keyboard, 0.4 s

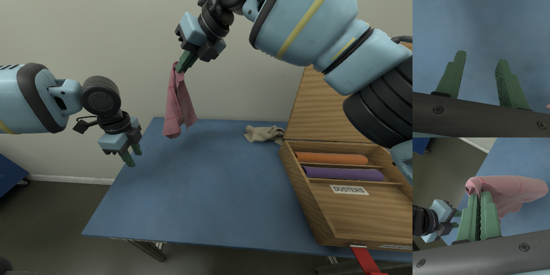R -70 114 422, -63 72 29, 68 34 65, 2. L -230 343 285, 0 100 -1, 9 1 100, 37. Base. Head 5 42. Camera 450, 0 67 74, 100 0 0

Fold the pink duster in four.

R> a13 f4 s4 k11 e9 j3 x2
